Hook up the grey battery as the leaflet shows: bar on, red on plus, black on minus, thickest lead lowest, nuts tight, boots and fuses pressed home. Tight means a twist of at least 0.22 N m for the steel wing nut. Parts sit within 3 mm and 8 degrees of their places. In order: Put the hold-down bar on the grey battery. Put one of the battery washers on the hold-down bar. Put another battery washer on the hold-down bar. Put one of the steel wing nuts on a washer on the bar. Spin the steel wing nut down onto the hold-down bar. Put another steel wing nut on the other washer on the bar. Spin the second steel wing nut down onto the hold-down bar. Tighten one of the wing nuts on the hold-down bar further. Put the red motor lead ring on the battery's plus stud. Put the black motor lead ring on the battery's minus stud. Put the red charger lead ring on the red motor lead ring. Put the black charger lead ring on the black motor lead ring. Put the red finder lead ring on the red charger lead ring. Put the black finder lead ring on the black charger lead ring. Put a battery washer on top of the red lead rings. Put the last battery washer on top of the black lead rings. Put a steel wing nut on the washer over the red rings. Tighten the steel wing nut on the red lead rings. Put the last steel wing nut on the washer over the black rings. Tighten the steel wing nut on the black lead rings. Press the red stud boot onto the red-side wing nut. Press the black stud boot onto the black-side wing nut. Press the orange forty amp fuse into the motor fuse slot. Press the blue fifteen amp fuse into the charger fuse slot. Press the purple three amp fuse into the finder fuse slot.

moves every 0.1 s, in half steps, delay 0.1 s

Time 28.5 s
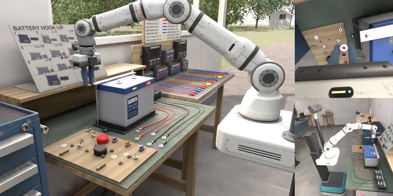C516 R433559514499600500563501578020e523486493

R518494559500486500500
R513522538500492500500
R505532518
R502528506
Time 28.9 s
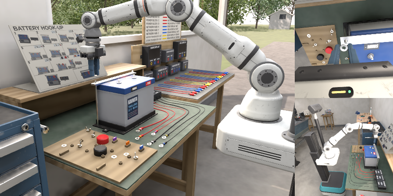C516 R437556526500600499554500584020e525485500

hold
R500504500
hold
hold
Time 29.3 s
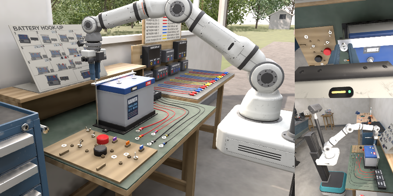C516 R437559527500600500554500584020e524486500

hold
hold
R500504500
R500508500
R500510500
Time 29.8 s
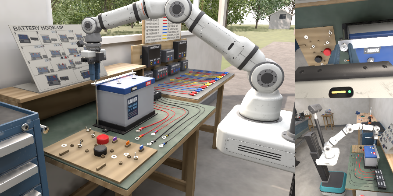C516 R437560527500600500554500584020e524486500

R500510500
R500510500
R502512498
R502510498
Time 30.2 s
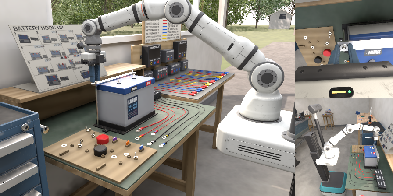C516 R437563527500600500554500584020e524487500

R500504500
hold
hold
R500500500
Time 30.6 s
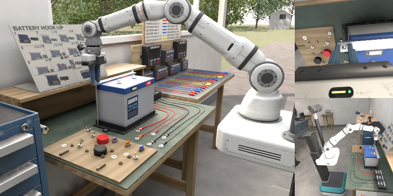C516 R437563527500600500554500584019e524487500

R500500500500500502510
R500500500500500500509
hold
hold
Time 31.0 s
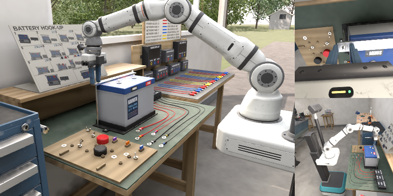C516 R437563527500600500554500584029e524487500

hold
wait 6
R500480498
R498464494
R491460478
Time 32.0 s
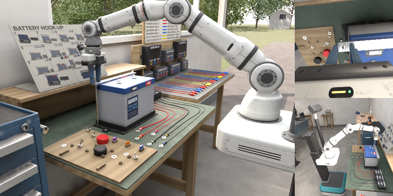C516 R437562527500600500554500584028e524486500

R479474457500500500503
R466506431
R459538413
R457562405
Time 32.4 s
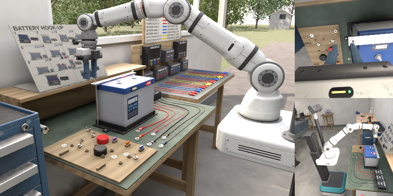C516 R431558515500600500554500584031e520490493

R457576409
R459586413
R461590415
R462590417
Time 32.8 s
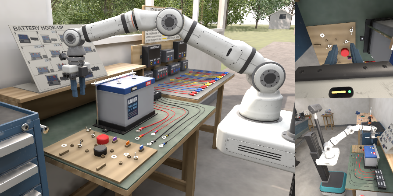C516 R422575496500600500554500584031e512503484

R464590421
R466586429
R472580439
R481570457
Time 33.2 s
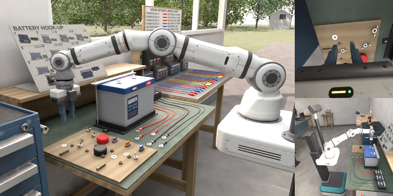C516 R414594479500600500554500584031e505522477

R489560476
R494544490
R498528496
R500512500
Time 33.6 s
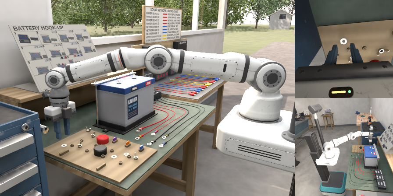C516 R412606475500600500554500584031e503530475

hold
hold
hold
R500510500
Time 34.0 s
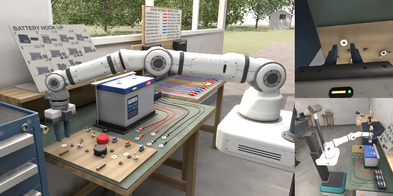C516 R412607475500600500554500584031e503531475

R500524500
R500532500
R500532502
R500522502
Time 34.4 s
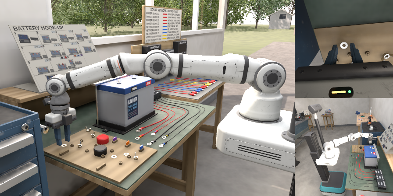C516 R412613475500600500554500584031e503535475

R500514500
hold
hold
R500504498500500500485
hold
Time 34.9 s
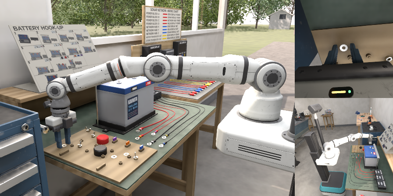C516 R412615475500600500554500584031e503536475

hold
hold
hold
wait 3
R500482500
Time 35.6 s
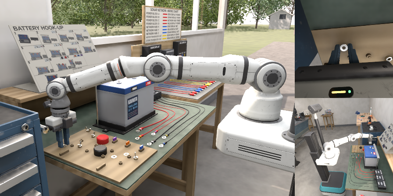C516 R412615475500600500554500584019e503536475

R504458504
R513420522
R525396543
R532388559
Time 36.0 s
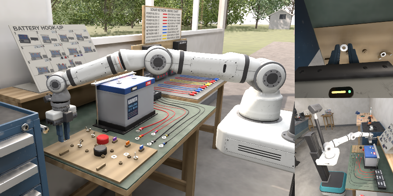C516 R414603478500600500554500584019e505520478

R540392569
R544394575
R544394577
R542396575
